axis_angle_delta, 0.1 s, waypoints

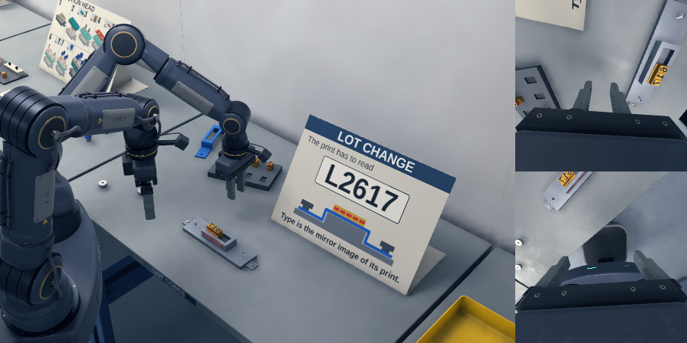R 309 12 229, 0 0 -100, 0 -100 0, 110. L 539 180 87, -1 0 -100, -74 -67 1, 31. Base. Camera 305 -1191 1150, 17 79 -58, 98 -21 0

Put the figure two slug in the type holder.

right position: -0.1 0.0 0.0
left position: 4.7 8.9 0.3; rotation: 0.03 -0.05 1.00 6.4
base: 0.0 0.0 0.0
